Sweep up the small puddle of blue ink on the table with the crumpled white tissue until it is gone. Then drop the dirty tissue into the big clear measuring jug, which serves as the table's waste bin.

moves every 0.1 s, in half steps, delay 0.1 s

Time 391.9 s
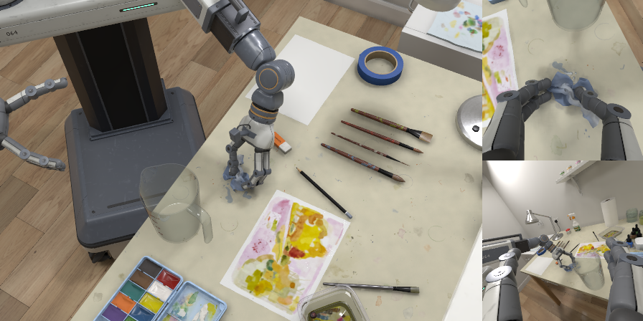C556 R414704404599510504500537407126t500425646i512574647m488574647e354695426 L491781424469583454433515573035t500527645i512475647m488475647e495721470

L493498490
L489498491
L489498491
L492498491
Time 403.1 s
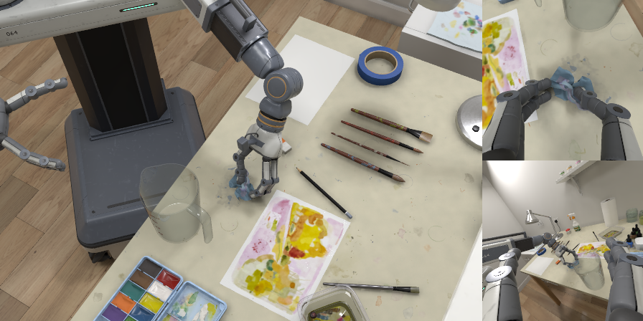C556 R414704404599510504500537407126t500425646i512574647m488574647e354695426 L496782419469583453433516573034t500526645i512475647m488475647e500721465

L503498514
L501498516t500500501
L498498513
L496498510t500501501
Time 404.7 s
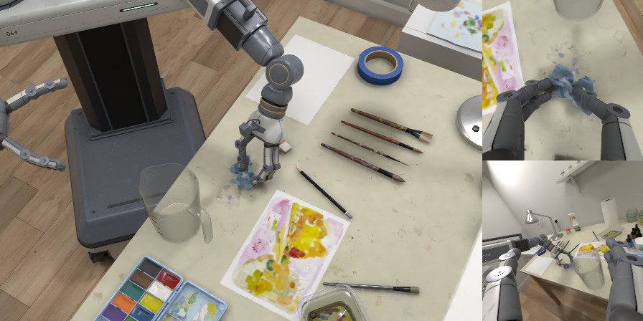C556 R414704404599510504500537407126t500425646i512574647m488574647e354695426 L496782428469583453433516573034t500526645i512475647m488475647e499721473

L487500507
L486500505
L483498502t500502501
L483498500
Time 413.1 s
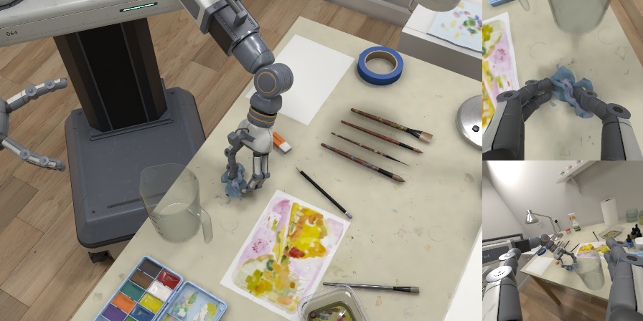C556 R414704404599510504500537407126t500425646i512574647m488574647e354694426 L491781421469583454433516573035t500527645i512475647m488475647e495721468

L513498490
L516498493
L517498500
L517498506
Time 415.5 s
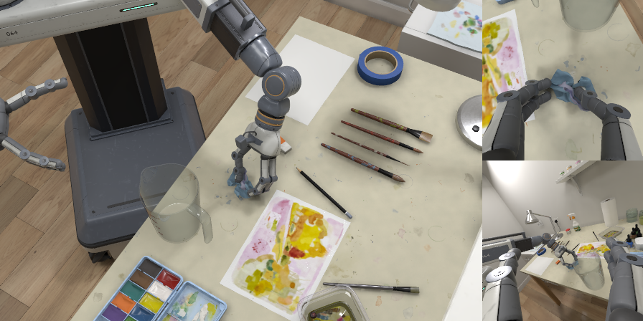C556 R414704404599510504500537407126t500425646i512574647m488574647e354695426 L495781420469583453433516573035t500527645i512475647m488475647e499721466

L502498517
L498498518
L491500517
L487498515t500501500
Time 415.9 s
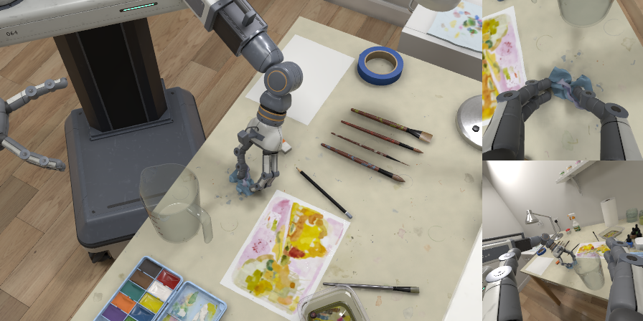C556 R414704404599510504500537407126t500425646i512574647m488574647e354695426 L496781423469583453433516572033t500525646i512475647m488475647e499721468

L483498508
L480498502t500503500
L482498495
L485498493
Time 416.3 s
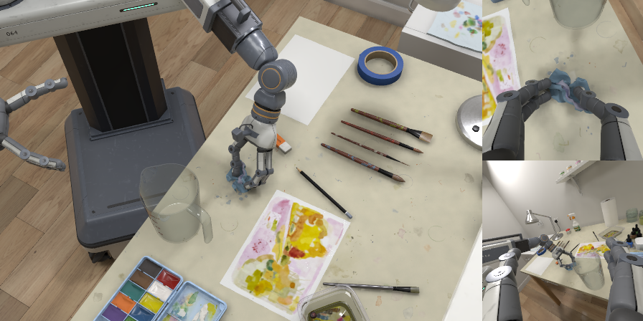C556 R414704404599510504500537407126t500425646i512574647m488574647e354695426 L492781424469583454433516573034t500526646i512475647m488475647e495720470

L486500488
L485500487
L485498487t500501500
L488498487
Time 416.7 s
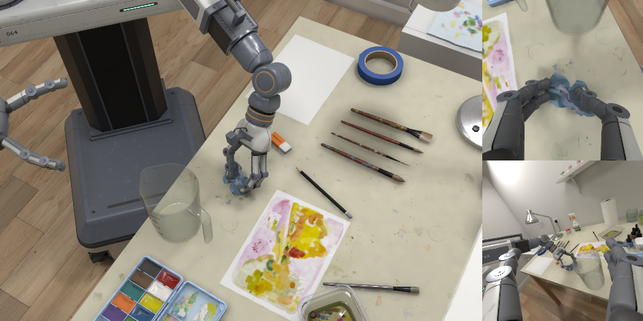C556 R414704404599510504500537407126t500425646i512574647m488574647e354694426 L489781422469583454433516573034t500526646i512475647m488475647e494721469

L488498487
L485498487
L485498487
L486498488
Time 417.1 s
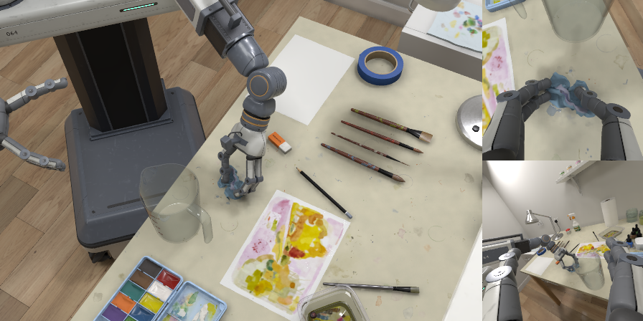C556 R414704404599510504500537407126t500425646i512574647m488574647e354695426 L487781419469583454433516573035t500527646i512475647m488475647e492721466

L488498487
L486498488
L486498488
L486498488
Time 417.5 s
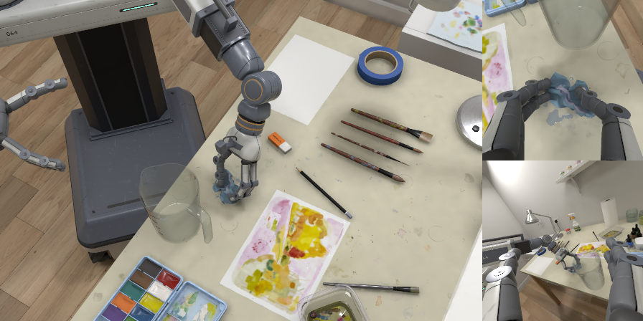C556 R414704404599510504500537407126t500425646i512574647m488574647e354695426 L484781417469583454433516573035t500527646i512475647m488475647e489721464

hold
L497498497
Lt500500499
hold
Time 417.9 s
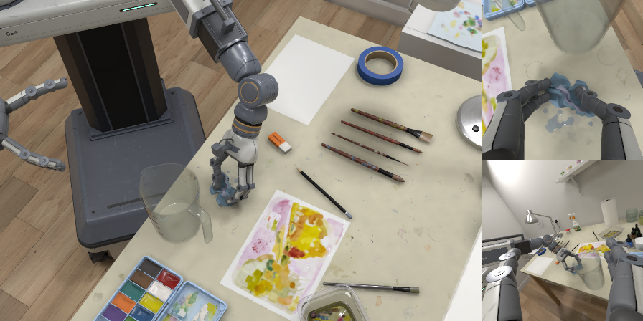C556 R414704404599510504500537407126t500425646i512574647m488574647e354695426 L483781415469583454433516573035t500527645i512475647m488475647e488721463

Lt500499500
hold
Lt500497501i500505500m500504500
L499490504500494500500t500496500m500505500
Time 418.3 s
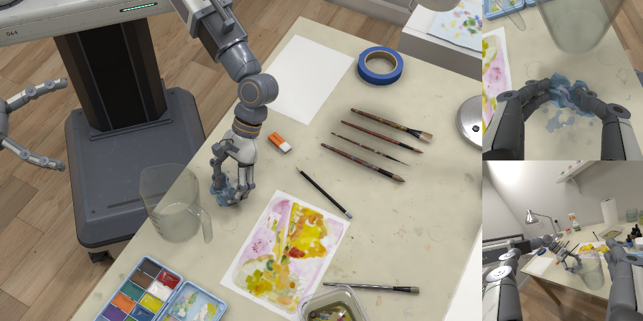C556 R414704404599510504500537407126t500425646i512574647m488574647e354695426 L483781415469583453433516573034t500526645i512475647m488475647e488721463

L498482507499488499500t500495500
L497482508499480499500t500488496i500509497m500509497
L497488511499474499500t500478491i500517494m500517494
L497496511499472499500t500479491i500517494m500517494
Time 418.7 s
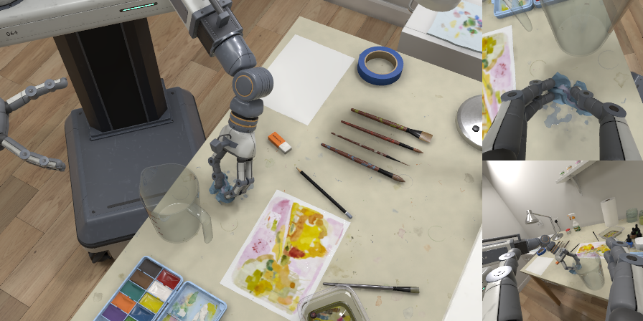C556 R414704404599510504500537407126t500425646i512574647m488574647e354695426 L483779417476583449425517563011t500514642i512486645m488485644e484718467

L497500511499474499500t500491497i500508498m500508498
L497506508500482500500t500501502i500501501m500501501
L499510504t500505504i500498502m500498502
L500512503500498500500t500506504i500497502m500497502
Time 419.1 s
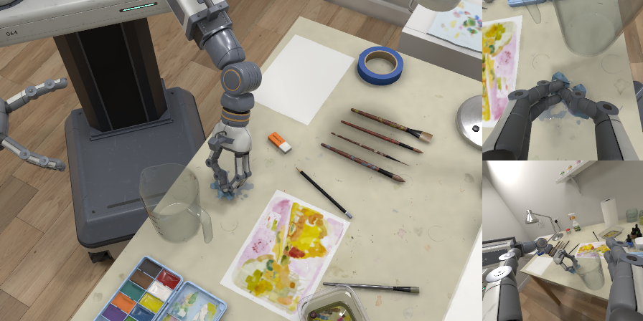C556 R414704404599510504500537407126t500425646i512574647m488574647e354695426 L482780418483583447417517553000t500506640i512493643m488492643e481718470

L500508500t500505503i500497502
L499504501m500498502
L499502501t500503501i500498501m500498501
Lt500503501i500498501
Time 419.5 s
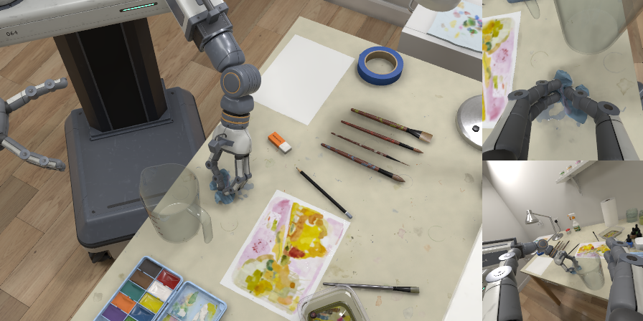C556 R414704404599510504500537407126t500425646i512574647m488574647e354694426 L482782418483583446417517553005t500511643i512490645m488489645e480720470

Lm500499501
hold
Lt500501501
Lt500501501
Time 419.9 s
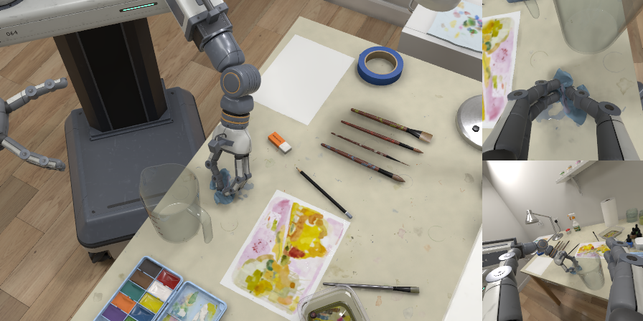C556 R414704404599510504500537407126t500425646i512574647m488574647e354694426 L482782418483583446417517553008t500513644i512488646m488489646e480720470

L504500501499502499500t500503501i500497501m500497501
L511500503497506497500t500509501i500491501m500490501
L517500503499508499500t500516501i500484501m500483501
L518500505501510501500t500516500i500483500m500482500
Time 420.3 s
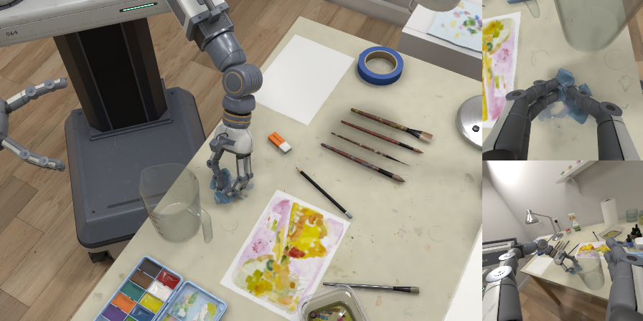C556 R413704404599510504500537407126t500425646i512574647m488574647e354695426 L484782418483582446419519555017t500518645i512484647m488484646e481720470

L520500506504512504500t500515501m500488500
L520500506504512504500t500513501
L521500505504512504500t500511501
L521500505503512503500t500509501
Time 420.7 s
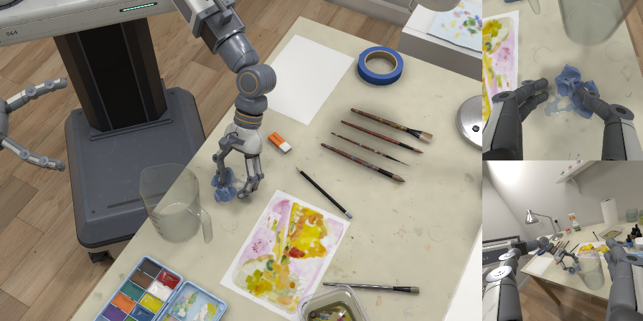C556 R413704404599510504500537407126t500425646i512574647m488574647e354695426 L487781419476583449422515561044t500531645i512470647m488470647e487720469

L521502505503512503500
L521502505501510501500
L521502505503510500500t500501500
L520502506503512500500t500499500
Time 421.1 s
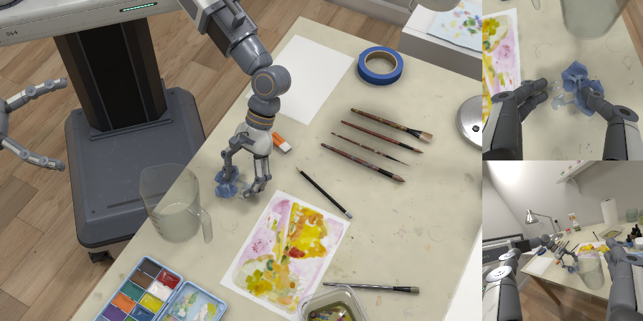C556 R413704404599510504500537407126t500425646i512574647m488574647e354695426 L491781420471583453426512567052t500538646i512469647m488470647e494721467

L518500507501512499500t500498500
L515500510499512499500t500497500
L510500516499510499500t500496500
L504500518t500496500
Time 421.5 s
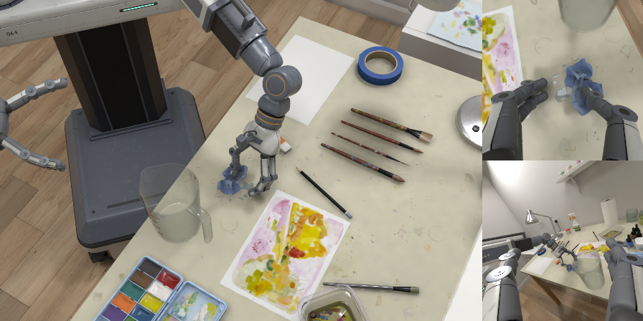C556 R414704404599510504500537407126t500425646i512574647m488574647e354695426 L494782422466583456432511573049t500535645i512469647m488470647e499721466

L498500518t500497500
L493500515t500498500
L488500514
L484498510t500501501
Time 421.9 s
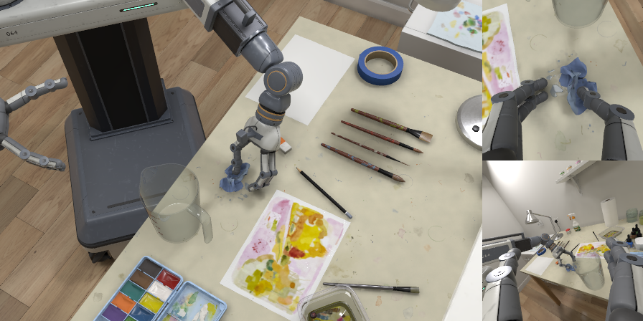C556 R414704404599510504500537407126t500425646i512574647m488574647e354694426 L493782425466583456433511573044t500530645i512469647m488470647e498721469

L480498502
L480498497
L485500490t500502501
L489500486t500503501
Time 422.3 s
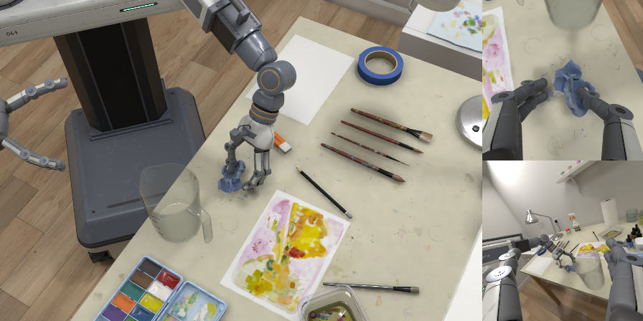C556 R414704404599510504500537407126t500425646i512574647m488574647e354694426 L490782425466583456433511573044t500530646i512469647m488470647e496721469

L495500483
L499500482t500503500
L506500483
L512500486
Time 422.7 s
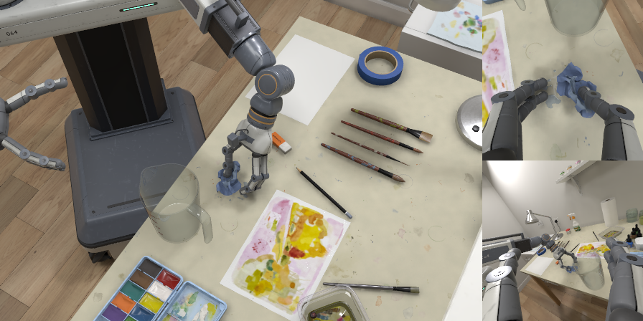C556 R414704404599510504500537407126t500425646i512574647m488574647e354695426 L489782422466583457433511573047t500534646i512469647m488470647e495721467

L517500492t500499500
L518500496t500498500
L518500502
L517500509t500497500
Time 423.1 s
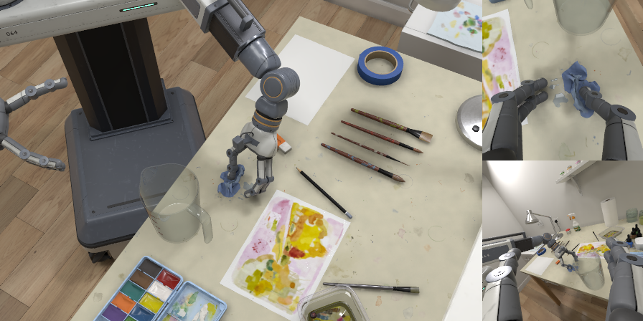C556 R413704404599510504500537407126t500425646i512574647m488574647e354695426 L492782420466583456433511573048t500534646i512469647m488470647e498721465

L512500516
L507500519
L501500518t500499499
L494500517
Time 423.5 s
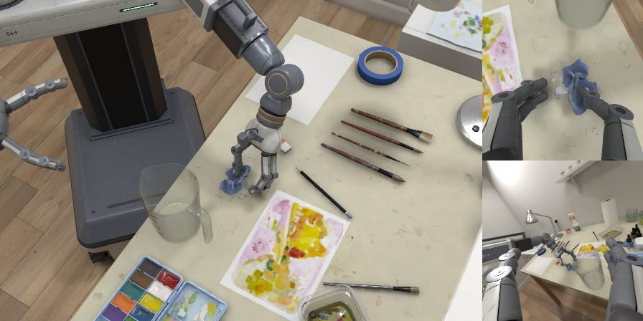C556 R414704404599510504500537407126t500425646i512574647m488574647e354695426 L494782423466583456433511573045t500531646i512469647m488470647e499721467

L488500514
L484498510t500502500
L483498505
L482498498t500503501
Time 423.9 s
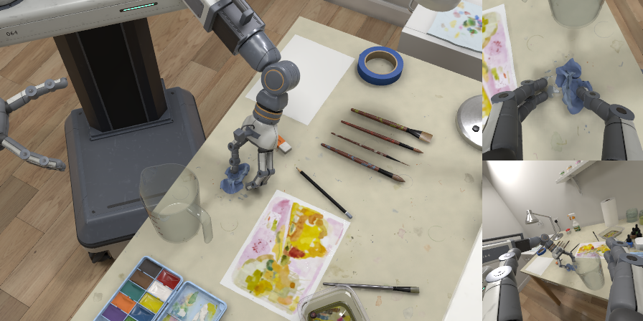C556 R414704404599510504500537407126t500425646i512574647m488574647e354694426 L492782425466583456433511573044t500530645i512469647m488470647e498721469

L485498493
L488498487
L493498484t500502501
L498500483
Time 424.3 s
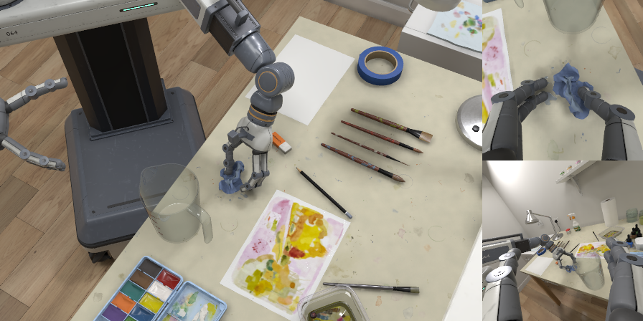C556 R414704404599510504500537407126t500425646i512574647m488574647e354694426 L489782423466583456433511573046t500532645i512469647m488470647e495721468

L505500485
L512500486
L516500490
L518500496t500499500
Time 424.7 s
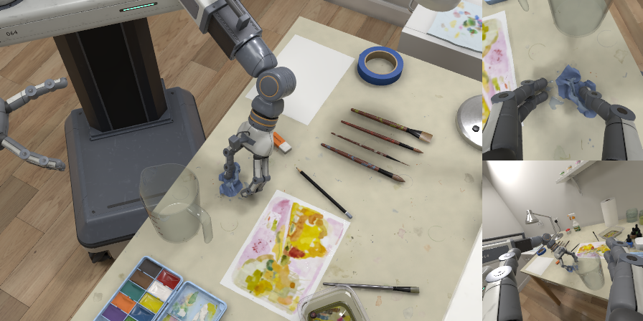C556 R413704404599510504500537407126t500425646i512574647m488574647e354695426 L491782421466583457433511573048t500534646i512469647m488470647e496721466

L518500502t500498500
L517500509
L512500513t500498500
L508500517t500498500
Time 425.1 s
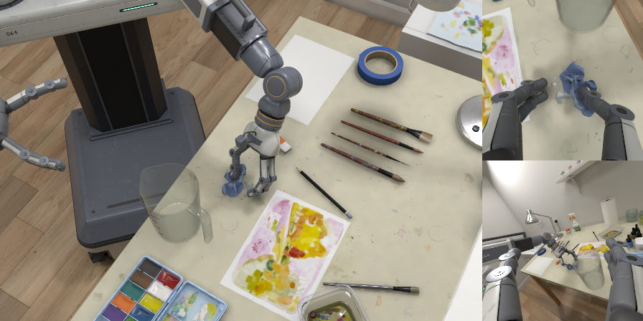C556 R414704404599510504500537407126t500425646i512574647m488574647e354695426 L494782421466583456433511573046t500533646i512469647m488470647e499721465

L501500518
L497500520
L491500517t500501500
L486500511
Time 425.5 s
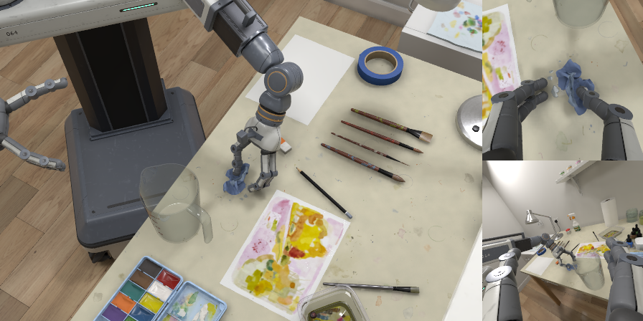C556 R414704404599510504500537407126t500425646i512574647m488574647e354695426 L494782424466583456433511573044t500530646i512469647m488470647e499721468

L481500507t500503500
L480500500
L482498495t500504500
L482498493t500504500
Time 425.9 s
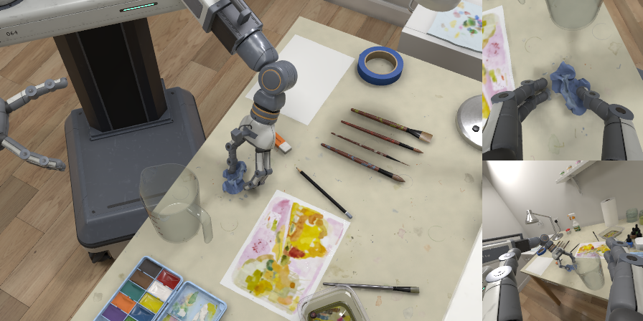C556 R414704404599510504500537407126t500425646i512574647m488574647e354695426 L490782425466583456433511573045t500531645i512469647m488470647e496721469

L483500491
L483500488
L485500487t500502501
L485498487
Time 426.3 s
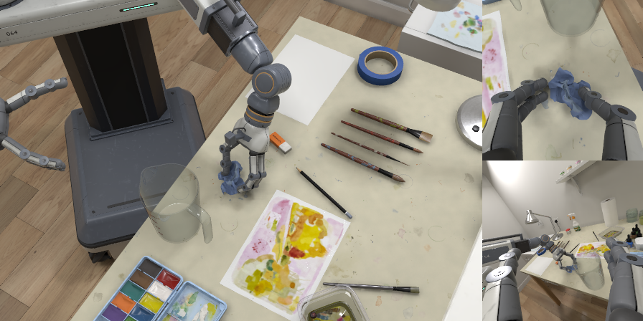C556 R414704404599510504500537407126t500425646i512574647m488574647e354694426 L488782423466583456433511573046t500533645i512469647m488470647e494721468

L485498490
L485500490t500501501
L485500490
L483500488
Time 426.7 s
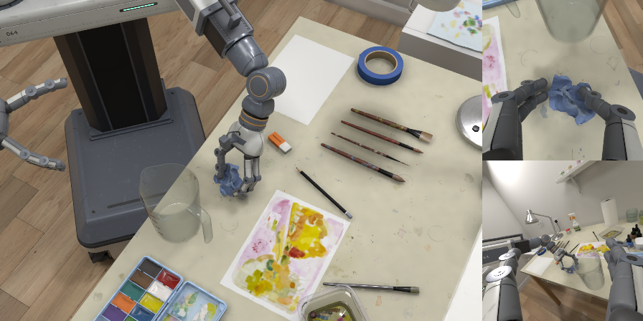C556 R414704404599510504500537407126t500425646i512574647m488574647e354695426 L485782421466583456433511573047t500533646i512469647m488470647e492720466

L483500488t500501500
L485500487t500501500
L485500487t500501500
L483500488t500500501
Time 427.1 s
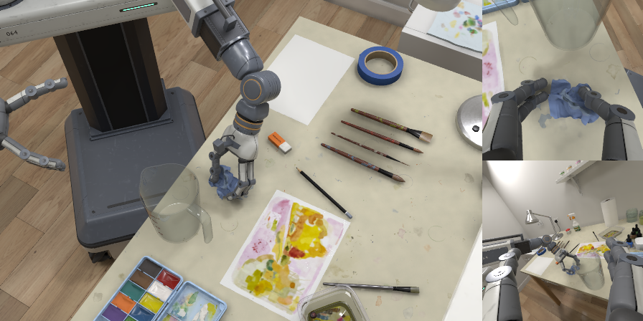C556 R414704404599510504500537407126t500425646i512574647m488574647e354695426 L482782419466583456433511573047t500533646i512469647m488470647e489721464

L486500491
hold
Lt500501500
hold
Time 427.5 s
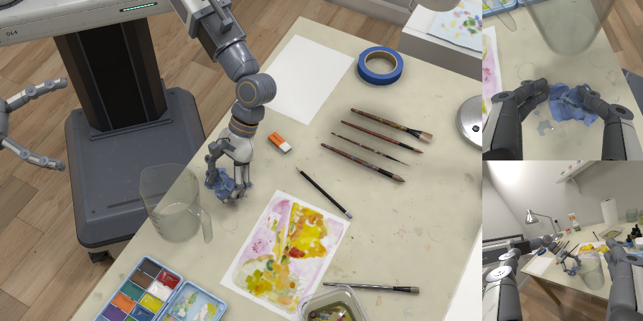C556 R414704404599510504500537407126t500425646i512574647m488574647e354694426 L480782417466583457433511573046t500532646i512469647m488470647e487720463

hold
L507498499496500496500
L516498496494500494500
L521498493494500494500
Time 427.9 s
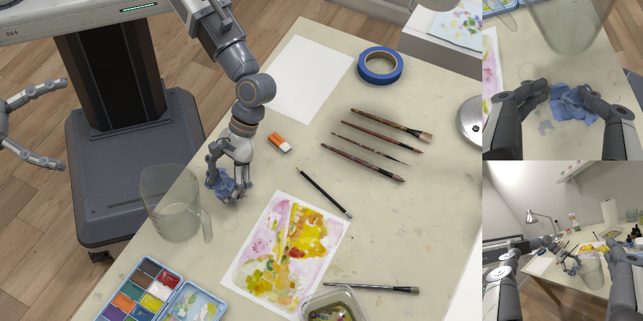C556 R414704404599510504500537407126t500425646i512574647m488574647e354695426 L480781417467583455433513573047t500533646i512469647m488470647e487720463

L521500493t500499500
L523500495
L523500495
L523500495t500498500
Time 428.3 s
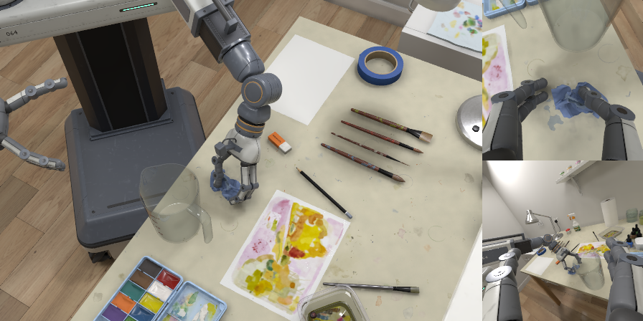C556 R414704404599510504500537407126t500425646i512574647m488574647e354695426 L485781416468583454433515573047t500533646i512469647m488470647e491721462

L521500493
L523500495t500498499
L523500495
L523500495
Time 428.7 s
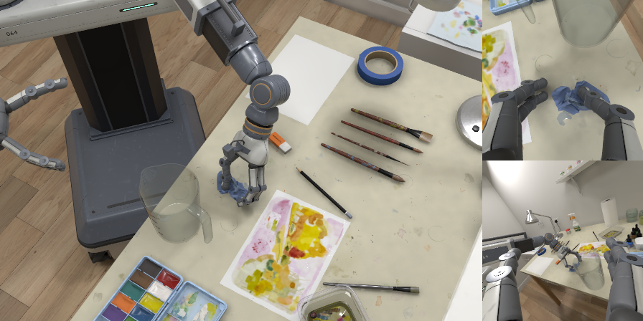C556 R414704404599510504500537407126t500425646i512574647m488574647e354695426 L489781414468583454433515573046t500532645i512469647m488470647e493721461

L520500495
L520498500
L520498506t500500501
L515498513
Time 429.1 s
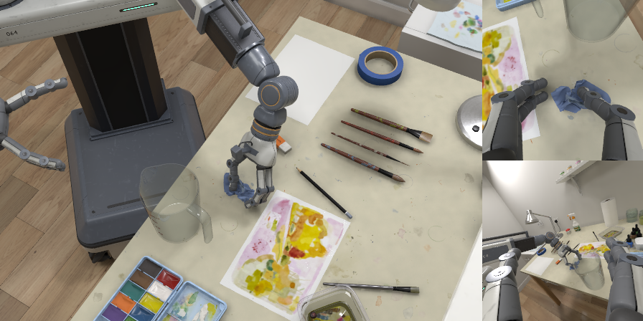C556 R414704404599510504500537407126t500425646i512574647m488574647e354694426 L493782414468583454433515573045t500531645i512469647m488470647e497721460

L507498516
L497500520
L490500518t500501500
L483500511t500502500
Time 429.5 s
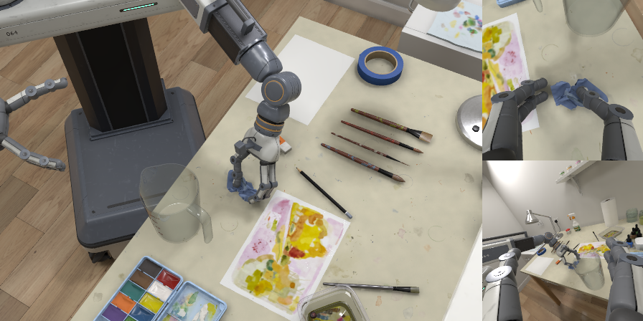C556 R414704404599510504500537407126t500425646i512574647m488574647e354694426 L494781417469583454433515573043t500530645i512469647m488470647e498721462

L480500502t500503500
L483500494t500504501
L488500487
L496500482t500504501
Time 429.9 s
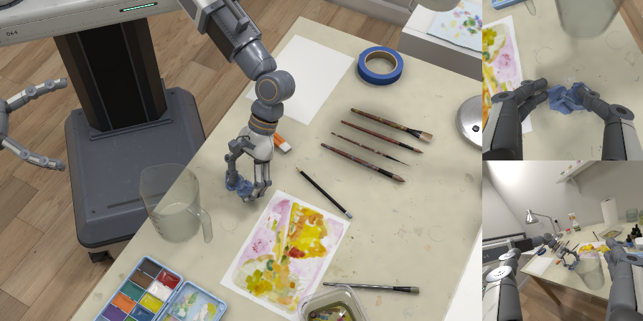C556 R414704404599510504500537407126t500425646i512574647m488574647e354694426 L491781417469583454433515573045t500531645i512469647m488470647e496721464

L503500480
L510500485
L516502490
L520502500t500499500
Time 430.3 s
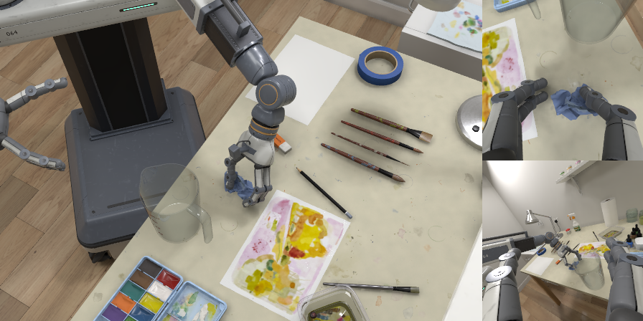C556 R413704404599510504500537407126t500425646i512574647m488574647e354695426 L491781414468583455434515573049t500535646i512469647m488470647e496721460

L518502510t500498500
L511502517t500497500
L501500518
L493500515t500499500
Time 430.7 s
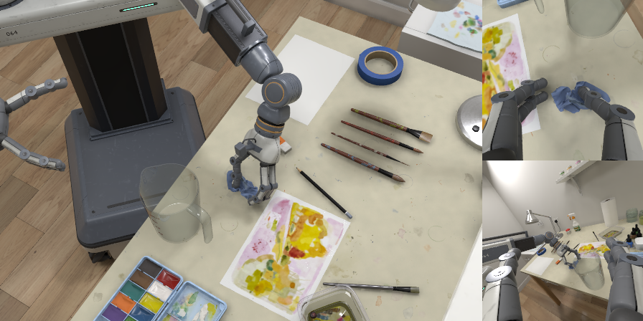C556 R414704404599510504500537407126t500425646i512574647m488574647e354695426 L494781416468583454433515573046t500532646i512469647m488470647e499721461

L487500512
L483500505
L480500497
L485500487t500503500
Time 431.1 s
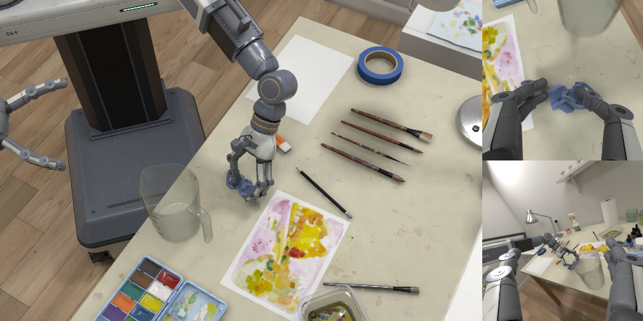C556 R414704404599510504500537407126t500425646i512574647m488574647e354695426 L492781418469583454433515573044t500530645i512469647m488470647e497721464

L492500483
L502500482t500503501
L510500485
L516500490
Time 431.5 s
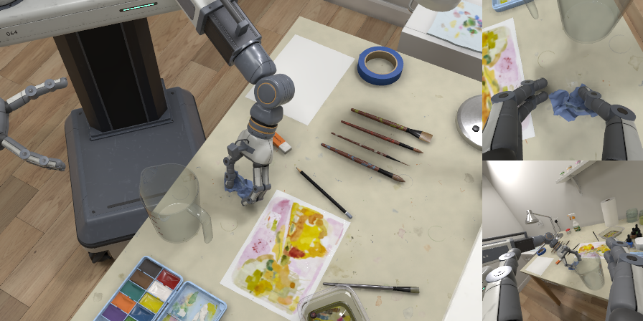C556 R414704404599510504500537407126t500425646i512574647m488574647e354694426 L491781415468583454434515573047t500533645i512469647m488470647e495721461

L520500498
L518502507t500498500
L512502513
L504500518t500498500
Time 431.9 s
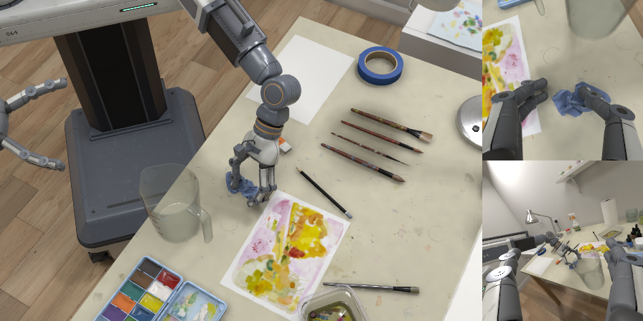C556 R413704404599510504500537407126t500425646i512574647m488574647e354695426 L494781415468583454433515573047t500533646i512469647m488470647e498721461

L495500518
L487500515
L481500507t500502500
L479500501
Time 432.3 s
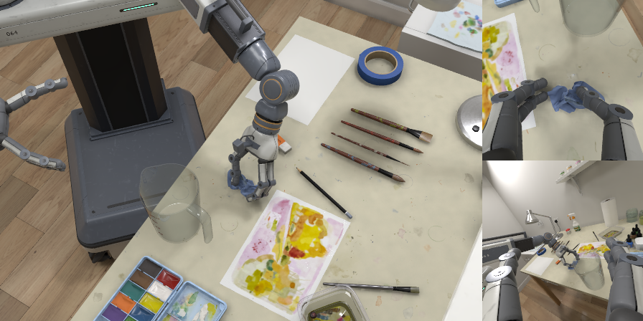C556 R414704404599510504500537407126t500425646i512574647m488574647e354695426 L492781418469583454433515573044t500530645i512469647m488470647e497721464

L479500495t500503500
L478500491t500503500
L479500490t500503500
L479500490t500503501
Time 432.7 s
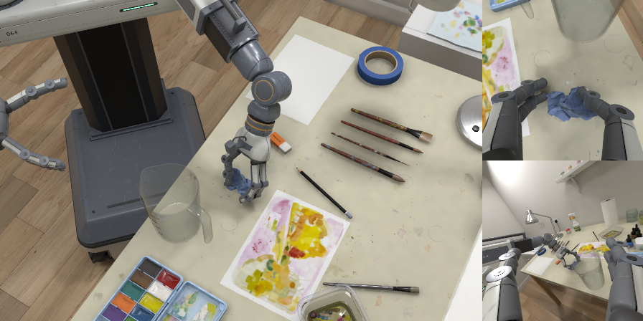C556 R414704404599510504500537407126t500425646i512574647m488574647e354694426 L489781417469583454433515573045t500531645i512469647m488470647e494721463

L479500490t500503501
L479500490
L480500491
L479500490
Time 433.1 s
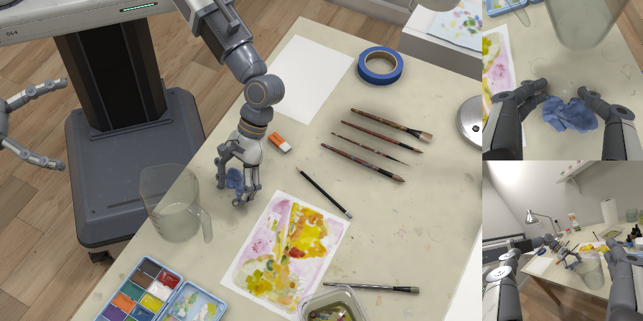C556 R414704404599510504500537407126t500425646i512574647m488574647e354694426 L485781415469583454434515573046t500532645i512469647m488470647e491721462

L479500490t500503501
L479500490
L480500491
L486500494
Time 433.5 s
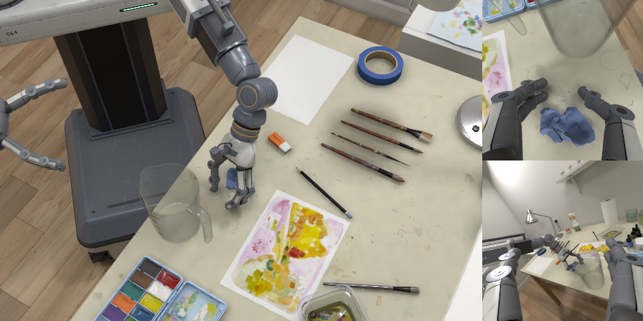C556 R414704404599510504500537407126t500425646i512574647m488574647e354695426 L481781413469583454434515573046t500532646i512469647m488470647e487721460

hold
hold
L501486501499502501500t500497500i500504500m500504500
L506470506501508501500t500496499i500503499m500503499
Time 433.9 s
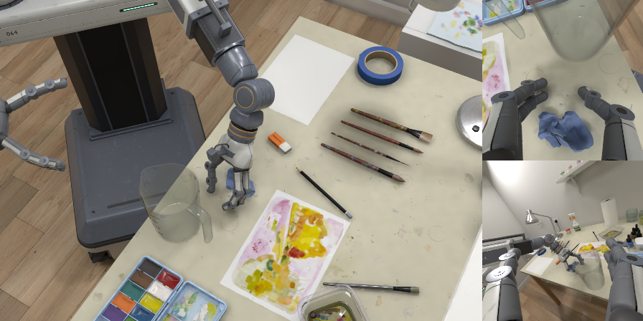C556 R414704404599510504500537407126t500425646i512574647m488574647e354695426 L480781412468583454434515573046t500533646i512469647m488470647e487721460

L517460514501512501500t500485496i500511498m500511498
L526464525501514501500t500474491i500519495m500519495
L535476533503516503500t500497500i500502500m500502500
L540492536503516503500t500508503i500495502m500495502
